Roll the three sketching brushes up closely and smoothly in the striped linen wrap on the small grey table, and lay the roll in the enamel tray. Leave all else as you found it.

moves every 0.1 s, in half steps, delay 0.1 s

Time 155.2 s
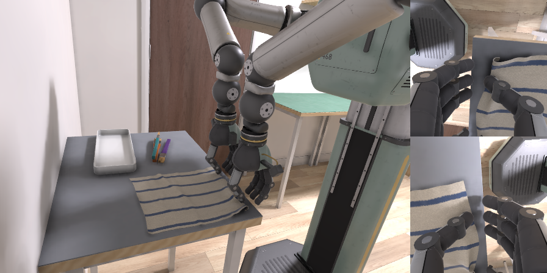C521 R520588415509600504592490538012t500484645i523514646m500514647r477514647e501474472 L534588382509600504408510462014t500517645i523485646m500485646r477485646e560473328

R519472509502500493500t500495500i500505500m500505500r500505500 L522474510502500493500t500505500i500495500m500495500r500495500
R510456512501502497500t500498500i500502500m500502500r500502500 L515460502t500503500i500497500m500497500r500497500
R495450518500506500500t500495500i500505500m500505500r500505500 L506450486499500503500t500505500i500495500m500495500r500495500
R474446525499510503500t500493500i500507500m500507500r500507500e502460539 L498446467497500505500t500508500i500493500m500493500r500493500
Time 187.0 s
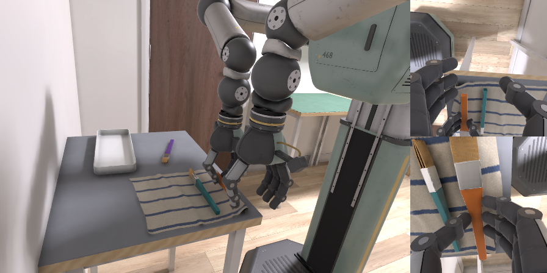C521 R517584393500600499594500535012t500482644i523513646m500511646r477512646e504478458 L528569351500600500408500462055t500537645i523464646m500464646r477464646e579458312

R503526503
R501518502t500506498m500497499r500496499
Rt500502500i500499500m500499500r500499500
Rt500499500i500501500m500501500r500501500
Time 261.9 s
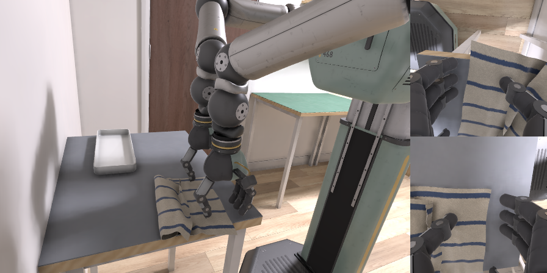C521 R505587401507600503592492538056t500462645i523536646m500536646r477536646e502476463 L516587365508600503408508462055t500537645i523465647m500465647r477465647e562476324

R503516501 L501514502
R501506504 L503506501
R506504505 L506504505
R509504510 L511504509
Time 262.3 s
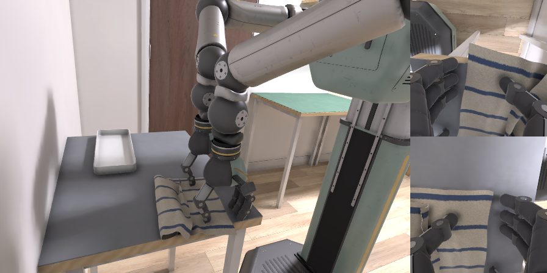C521 R506589401507600503592493538056t500463645i523536646m500536646r477536646e503479462 L516589365507600503408507462055t500537645i523465647m500465647r477465647e562477325

R514504517 L517504516
R523504526 L529504525
R528502531 L535502531
R532502534 L538502534
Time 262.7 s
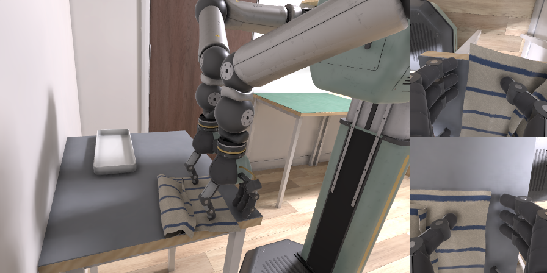C521 R509590404506600503592493538057t500461645i523536646m500536646r477536646e502479464 L520589369506600503408507462056t500539645i523465647m500465647r477465647e562477324

R532502534 L538502534t500499501
R532502534 L539502532
R530502530 L537502531t500498501
R527502527t500502501 L532504528
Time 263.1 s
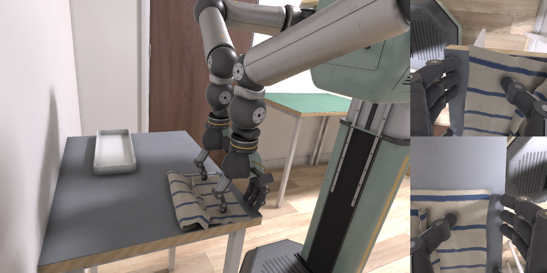C521 R515590410506600503592493538057t500461645i523536646m500536646r477536646e501479469 L527589375506600503408507462057t500539645i523465647m500465647r477465647e562478324

R522504523500500500500 L528504523500500500500
R519508521495500512500 L525510520495500512500t500497500
R520514519488500523500 L524514518491500524500
R522516516484500528500t500502500 L526516515490500530500
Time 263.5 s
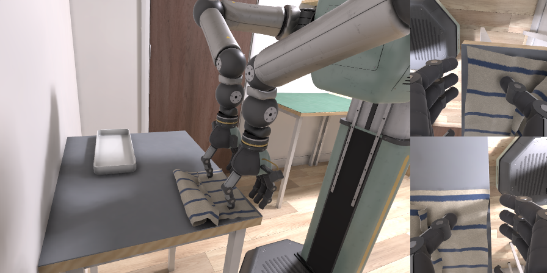C521 R519590414499600499592501538057t500462645i523536646m500536646r477536646e500479473 L532590380499600500408499462056t500538645i523465647m500465647r477465647e562479324

R521516514482502529500t500503500 L524516511492500534500e497514499
R520516511482502529500 L522516510492498534500e494518506
R518516509482502529500 L519516509492498534500t500497499e490524516
R514516506480502529500 L516516505492498534500e487532519
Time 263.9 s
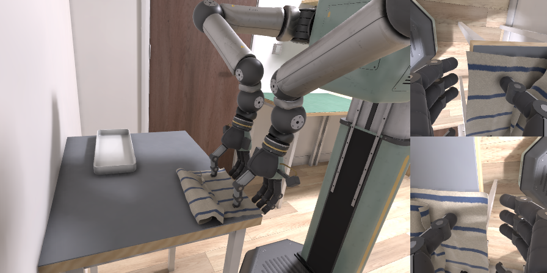C521 R522593416477596486589527536057t500462645i523536646m500536646r477536646e500482474 L536593382473596493412473462056t500538645i523465647m500465647r477465647e562481325

R513516507480502529500 L514516506492498534500e483540526
R511516507482504531500t500504499 L512516505492498534500e480544536
R509516503482504529500 L510514505494498533500
R506510500488502516500 L506508505496498520500t500496500
